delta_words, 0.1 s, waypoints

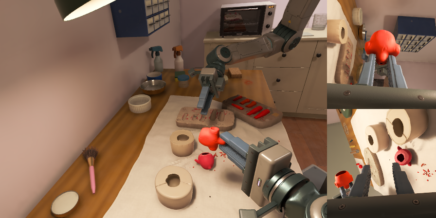R 99 334 546, -39 54 -75, 33 84 43, 34. L 111 290 327, -44 2 90, 1 -100 3, 19. Camera 481, -4 51 86, 100 8 0

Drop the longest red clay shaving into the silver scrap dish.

R left 8 down 30 away 104 tipaway 20 cw 5 tipright 13 L right 0 tipaway 0 close 3
